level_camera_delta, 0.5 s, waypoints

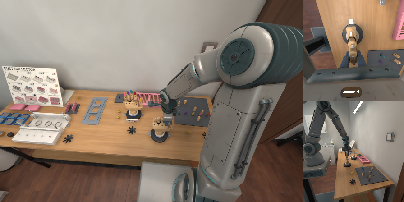R 86 613 385, 3 100 1, 8 -1 100, 22. Base. Camera 785, 0 75 66, 100 0 0

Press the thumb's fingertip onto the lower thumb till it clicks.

R500500500500500500511 B500500500
